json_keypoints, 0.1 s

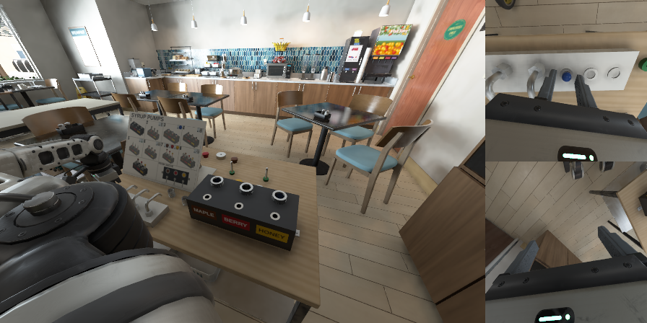R 311 -256 445, 0 0 -100, 0 100 0, 110. L 46 711 48, 0 0 -100, -23 97 0, 34. Base. Head 48 32. Camera 100 66 477, 57 63 -54, 74 -67 0
{"right": {"points": [311.3, -256.4, 565.1, 311.3, -321.3, 445.1, 311.3, -191.3, 445.1]}, "left": {"points": [46.0, 711.4, 168.0, 39.9, 737.4, 47.9, 52.1, 684.6, 48.1]}, "base": [0.0, 0.0, 0.000], "head": [0.836, 0.566]}

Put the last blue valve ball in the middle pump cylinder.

{"right": {"points": [311.3, -256.5, 565.1, 311.2, -321.4, 445.0, 311.2, -191.4, 445.1]}, "left": {"points": [45.9, 711.3, 163.0, 39.9, 737.4, 42.9, 52.1, 684.6, 43.1]}, "base": [-0.1, 0.0, 0.000], "head": [0.833, 0.566]}
